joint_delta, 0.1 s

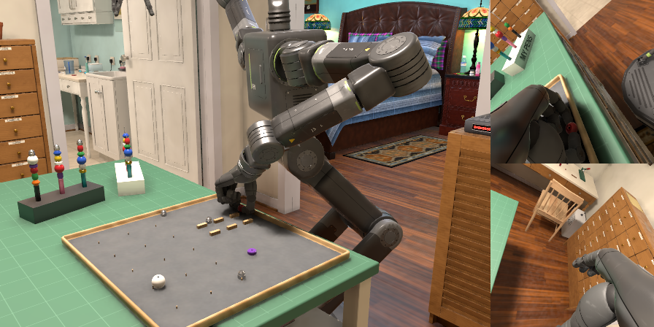R joints 3 129 31 91 120 -77 20, 415 -370 479, 0 0 -100, 100 0 0, 96, tips 15 -12 123, 21 106 124, 4 106 125, -13 107 122, -28 104 102. L joints 75 106 -106 128 112 -37 -68, 230 347 1, 1 0 -100, -41 91 -1, 4, tips 18 -33 106, 19 -59 107, 6 -44 69, -10 -40 61, -21 -39 55. Torso joints 257. Base. Camera 479 1350 423, -24 -93 -28, -97 26 -1

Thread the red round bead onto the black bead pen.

L501505507504499494505496t500497499i500505499m500500498r500499498l500500498 B500500500
